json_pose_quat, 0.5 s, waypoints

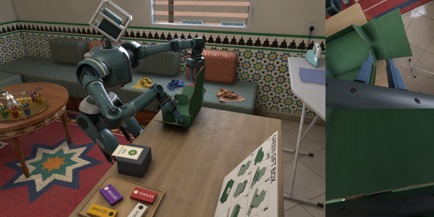R 526 -121 41, 71 -4 -71, 5 100 0, 2. L 509 162 178, -5 -3 -100, 58 81 -5, 30. Base. Camera 892 -1221 725, -35 81 -47, 92 39 -2
{"right": {"position": [0.526, -0.121, 0.041], "rotation": [0.382, 0.021, 0.924, -0.011], "gripper": 0.002}, "left": {"position": [0.509, 0.162, 0.178], "rotation": [0.020, -0.306, -0.951, 0.021], "gripper": 0.030}, "base": [0.000, 0.000, 0.000]}

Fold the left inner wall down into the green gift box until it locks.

{"right": {"position": [0.527, -0.121, 0.040], "rotation": [0.383, 0.021, 0.923, -0.012], "gripper": 0.000}, "left": {"position": [0.514, 0.164, 0.177], "rotation": [0.034, -0.330, -0.943, 0.019]}, "base": [0.000, 0.000, -0.001]}
